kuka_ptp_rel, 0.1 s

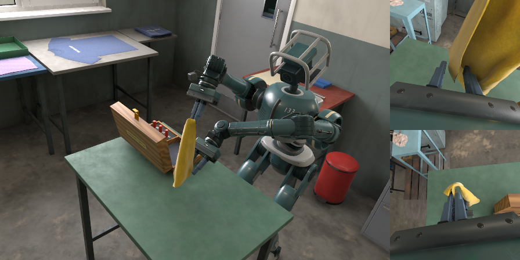R joints 120 5 -85 45 -88 84 -147, 633 -23 414, 54 18 -82, 20 -98 -9, 2. L joints 115 4 -120 82 -125 64 -80, 647 0 213, 86 8 -50, 9 -100 0, 36. Torso joints 317. Base. Camera 1329 676 988, -60 -60 -53, -74 66 10

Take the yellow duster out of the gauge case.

R: GRIP(0.0)
L: GRIP(0.3)
